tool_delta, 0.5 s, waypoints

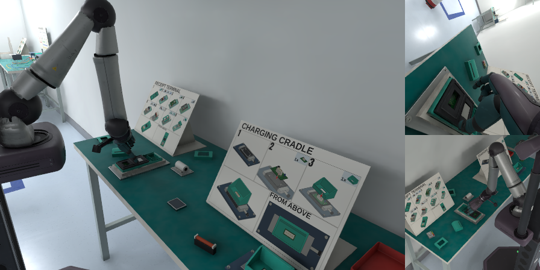R -293 525 1093, 36 88 32, -58 -6 81, 53, tips 15 0 124, 15 93 125, 6 44 72, -10 40 64, -22 40 57. Base. Camera 583, 0 37 93, 100 0 0

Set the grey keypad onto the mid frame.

R456623505476505580483t500514500i500488500m500500500r500501500l501500500 B500500500
